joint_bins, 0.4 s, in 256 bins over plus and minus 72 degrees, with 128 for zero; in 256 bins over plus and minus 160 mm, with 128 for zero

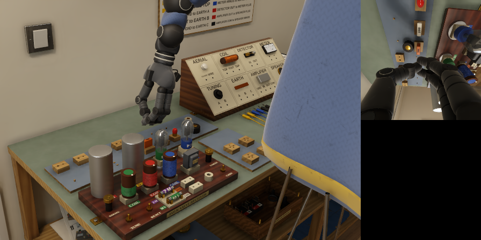R joints 95 30 -120 108 -46 0 -15, 688 -22 123, -1 30 -95, -100 -1 1, 0, tips 0 -9 170, 15 0 174, -15 0 174. Torso joints 859. Base. Camera -166 665 670, 65 -62 -44, -68 -73 4

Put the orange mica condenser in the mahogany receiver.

125 128 127 124 130 129 125 12 128 114 134 128 139 133 128 139 133 128 128 128 128
